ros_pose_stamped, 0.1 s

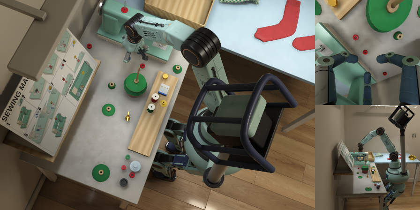R 417 -179 142, 1 -3 -100, 90 44 0, 47, tips 0 -32 133, 27 15 132, -27 15 132. Base. Camera 233 579 1637, -1 -36 -93, -93 -35 14
pose: {position: {x: 0.4172, y: -0.1790, z: 0.1415}, orientation: {x: 0.529, y: 0.849, z: -0.009, w: 0.014}}
gripper: {position: 0.0471}
thumb: {thumb_x: 0.0000, thumb_y: -0.0320, thumb_z: 0.1327}
index: {index_x: 0.0274, index_y: 0.0154, index_z: 0.1325}
middle: {middle_x: -0.0272, middle_y: 0.0153, middle_z: 0.1325}
base: {forward: 0.0000, left: 0.0000, turn_left: 0.000}

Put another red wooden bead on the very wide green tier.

pose: {position: {x: 0.4304, y: -0.1942, z: 0.0958}, orientation: {x: 0.518, y: 0.855, z: -0.014, w: 0.024}}
gripper: {position: 0.0478}
thumb: {thumb_x: 0.0000, thumb_y: -0.0324, thumb_z: 0.1332}
index: {index_x: 0.0280, index_y: 0.0159, index_z: 0.1323}
middle: {middle_x: -0.0280, middle_y: 0.0158, middle_z: 0.1324}
